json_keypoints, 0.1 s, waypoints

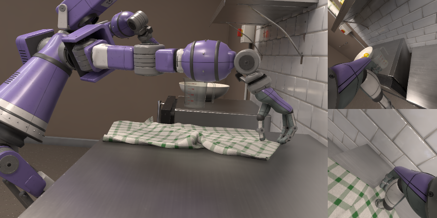R 293 -823 928, -15 -3 -99, 75 -65 -10, 35, tips 15 22 124, 21 71 125, 4 72 125, -13 73 121. L 475 -95 1074, 0 0 -100, -100 0 0, 96, tips 15 12 123, 21 -106 124, 4 -106 125, -13 -107 122. Camera -613 -1390 1144, 66 74 -15, 75 -66 6
{"right": {"points": [311.7, -820.2, 1046.5, 272.6, -805.6, 930.8, 313.6, -841.3, 925.3], "thumb": [15.1, 22.0, 124.2], "index": [21.1, 71.1, 125.3], "middle": [4.0, 72.1, 125.3], "ring": [-12.7, 72.7, 121.3]}, "left": {"points": [475.1, -94.9, 1193.7, 417.1, -95.1, 1073.7, 533.1, -95.0, 1073.7], "thumb": [15.1, 12.0, 123.1], "index": [21.1, -105.7, 124.2], "middle": [4.0, -106.2, 125.3], "ring": [-12.5, -106.9, 121.6]}}

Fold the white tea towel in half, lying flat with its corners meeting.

{"right": {"points": [311.4, -822.2, 1044.6, 271.2, -804.9, 929.1, 315.2, -843.0, 922.9], "thumb": [15.3, 21.8, 124.2], "index": [21.2, 77.0, 126.2], "middle": [4.0, 72.0, 125.3], "ring": [-12.7, 72.7, 121.4]}, "left": {"points": [475.5, -95.7, 1193.6, 417.4, -95.8, 1073.6, 533.4, -95.7, 1073.5]}}
